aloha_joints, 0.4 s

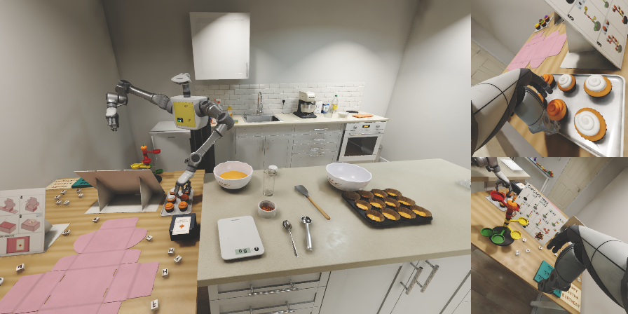R joints 114 91 -109 127 93 -41 24, 582 -290 378, 0 0 -100, 82 57 0, 74, tips 11 6 134, 26 95 135, 7 96 135, -11 44 71. L joints 68 66 -100 84 61 -20 46, 738 409 68, 0 0 -100, -97 22 0, 64, tips 12 -10 134, 26 -91 135, 7 -91 135, -11 -44 71. Torso joints 772. Base. Camera 1552 1125 779, -83 -37 -41, -40 92 -1
[1.182, 1.147, -1.742, 1.465, 1.058, -0.344, 0.800, 0.62, 0.012, -0.010, 0.134, 0.026, -0.091, 0.135, 0.007, -0.091, 0.135, -0.011, -0.044, 0.071, 1.987, 1.586, -1.900, 2.219, 1.627, -0.714, 0.425, 0.71, 0.011, 0.006, 0.134, 0.026, 0.095, 0.135, 0.007, 0.096, 0.135, -0.011, 0.044, 0.071, 0.772, 0.000, 0.000, 0.000]

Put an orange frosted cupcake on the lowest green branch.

[1.117, 1.095, -1.716, 1.393, 1.009, -0.313, 0.815, 0.61, 0.012, -0.011, 0.134, 0.026, -0.091, 0.135, 0.007, -0.091, 0.135, -0.011, -0.044, 0.071, 1.987, 1.586, -1.900, 2.219, 1.627, -0.715, 0.425, 0.71, 0.011, 0.006, 0.134, 0.026, 0.096, 0.135, 0.007, 0.096, 0.135, -0.011, 0.043, 0.071, 0.772, 0.000, 0.000, 0.000]
